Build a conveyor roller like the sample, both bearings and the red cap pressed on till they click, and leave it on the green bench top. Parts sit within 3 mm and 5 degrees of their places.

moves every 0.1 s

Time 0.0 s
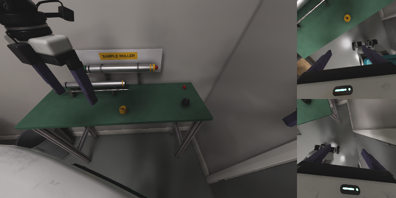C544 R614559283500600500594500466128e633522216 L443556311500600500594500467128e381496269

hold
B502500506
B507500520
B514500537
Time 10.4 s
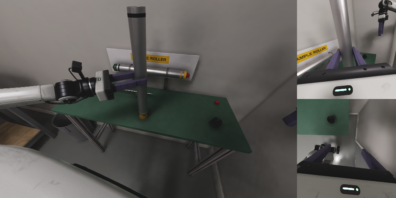C544 R614559283500600500594500466128e633522217 L498553338594500534534500406047e372537276

L501502500
L501504500
L500504500
L500504500
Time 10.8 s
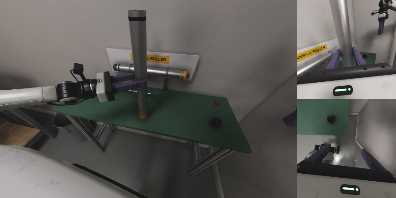C544 R614559283500600500594500466128e633522216 L498555338594500534534500406047e372538277

L500505499
L500505499
L500505500
L500505500
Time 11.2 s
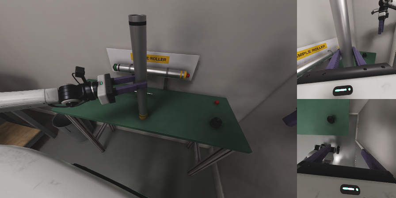C544 R614559283500600500594500466128e633522217 L498557338594500534534500406047e373539277

L500504500
L500504500
L500504499500500500500
L500504499
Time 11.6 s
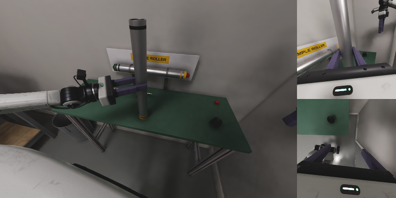C544 R614559283500600500594500466128e633522217 L498560338594500534534500406047e373540277

L500506500
L500507500
hold
hold
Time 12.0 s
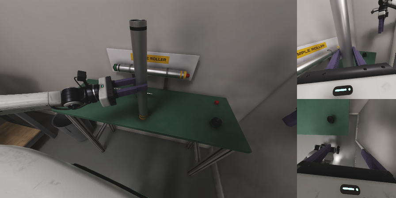C544 R614559283500600500594500466128e633522217 L498560338594499534534500406047e373541278

L499501501
L500495501498500501500
L505485498495501500500
L510476494492502498500
